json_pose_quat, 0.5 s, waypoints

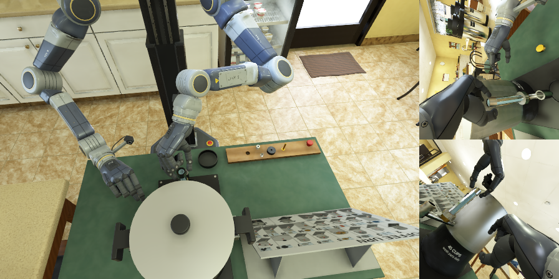R 568 -81 186, 68 41 -61, 39 50 77, 30, tips 15 15 124, 15 78 125, 7 44 74, -10 40 66, -21 39 59. L 540 54 273, 51 26 -82, -44 90 0, 18, tips 15 -24 124, 15 -70 125, 7 -44 74, -10 -40 66, -21 -39 59. Base. Camera 830 113 807, -59 4 -81, 10 100 -2
{"right": {"position": [0.568, -0.081, 0.186], "rotation": [0.258, 0.350, 0.826, 0.358], "gripper": 0.030, "thumb": [0.015, 0.015, 0.124], "index": [0.015, 0.078, 0.125], "middle": [0.007, 0.044, 0.074], "ring": [-0.010, 0.040, 0.066], "little": [-0.021, 0.039, 0.059]}, "left": {"position": [0.540, 0.054, 0.273], "rotation": [0.290, -0.218, 0.929, 0.070], "gripper": 0.018, "thumb": [0.015, -0.024, 0.124], "index": [0.015, -0.070, 0.125], "middle": [0.007, -0.044, 0.074], "ring": [-0.010, -0.040, 0.066], "little": [-0.021, -0.039, 0.059]}, "base": [0.000, 0.000, 0.000]}

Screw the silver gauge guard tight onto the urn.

{"right": {"position": [0.568, -0.083, 0.185], "thumb": [0.015, 0.016, 0.124], "index": [0.015, 0.077, 0.125], "little": [-0.021, 0.039, 0.058]}, "left": {"position": [0.542, 0.052, 0.274], "rotation": [0.266, -0.447, 0.843, 0.140], "gripper": 0.010, "thumb": [0.015, -0.028, 0.124], "index": [0.015, -0.063, 0.125]}}
